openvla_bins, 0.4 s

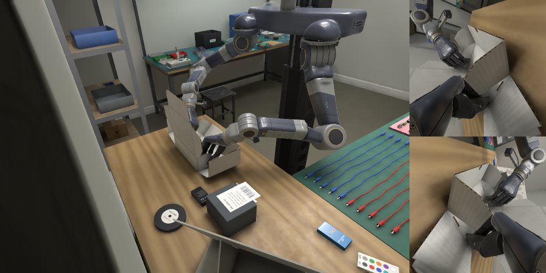R -91 4 1129, -44 87 21, 53 44 -72, 0, tips 14 40 124, 22 53 126, 4 52 124, -12 50 120, -28 50 109. L 15 98 967, -44 87 21, 47 43 -77, 0, tips 14 -40 125, 21 -55 126, 4 -53 125, -12 -51 121, -27 -51 109. Base. Camera 637, -7 -84 -54

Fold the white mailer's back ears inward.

128 129 129 128 128 128 0 130 137 120 128 122 124 128 126 126 128 127 127 129 127 128 134 116 125 128 128 128 21 127 135 129 128 121 129 128 123 128 128 123 128 128 123 128 128 128 128
